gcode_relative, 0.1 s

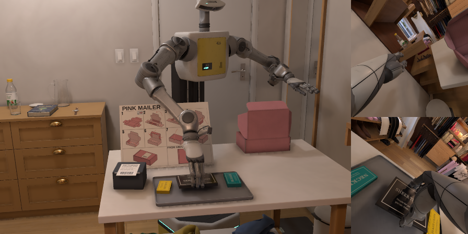R 712 -579 44, 0 0 -100, 88 -48 0, 95, tips 9 -5 134, 25 106 137, 7 105 135, -11 105 132. L 498 337 193, 37 -5 -93, -92 13 -37, 40, tips 30 -104 101, 29 -155 104, 4 -165 111, -19 -156 105. Base. Camera 1749 -1401 633, -79 55 -25, 58 82 -2

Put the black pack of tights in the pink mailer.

T1 G91 G1 X-0.7 Y13.3 Z15.6 A0.0 B0.0 C0.0 S79.8
T2 G91 G1 X-0.4 Y-0.1 Z0.3 A0.0 B0.0 C0.0 S39.5
